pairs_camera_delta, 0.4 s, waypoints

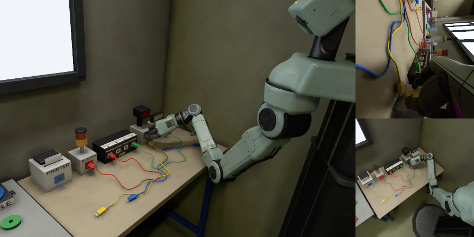R -138 94 1301, -71 36 61, -58 20 -79, 12, tips 23 35 148, 20 80 150, 8 53 79, -13 50 70. Base. Camera 666, 10 -91 -40

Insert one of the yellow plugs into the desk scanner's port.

position x=+11 y=-10 z=-11 rotation rx=-0.2 ry=+0.1 rz=+0.4 grip=+1 thumb thumb_x=-3 thumb_y=-2 thumb_z=+1 index index_x=+0 index_y=+0 index_z=+0 middle middle_x=+0 middle_y=+0 middle_z=+8 ring ring_x=+0 ring_y=-1 ring_z=+8 | base forward=+0 left=+0 turn_left=+0.0
